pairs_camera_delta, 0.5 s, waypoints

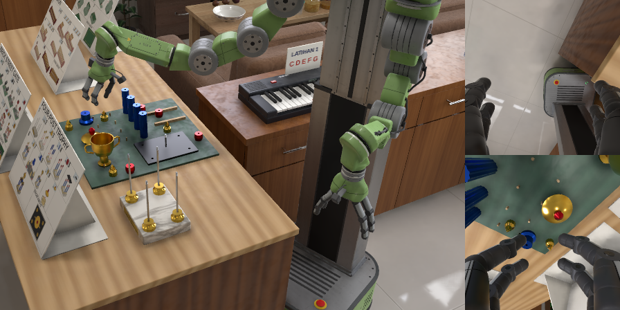R -469 -205 2025, -31 69 65, -43 51 -75, 40, tips 18 -28 146, 18 28 146, -18 28 146, -18 -28 147. L 302 174 1590, -4 81 58, -78 -39 49, 126, tips 18 74 147, 18 -74 147, -18 -74 147, -18 74 147. Base. Camera 1956, 4 -82 -58

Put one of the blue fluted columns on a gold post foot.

R: position x=+53 y=-79 z=+158 rotation rx=+0.8 ry=+1.9 rz=+4.1 grip=-1 thumb thumb_x=+0 thumb_y=+1 thumb_z=+0 index index_x=+0 index_y=+0 index_z=+0 middle middle_x=+0 middle_y=+0 middle_z=+0 ring ring_x=+0 ring_y=+0 ring_z=+0 | L: position x=+0 y=+0 z=+0 | base forward=+0 left=+0 turn_left=+0.0
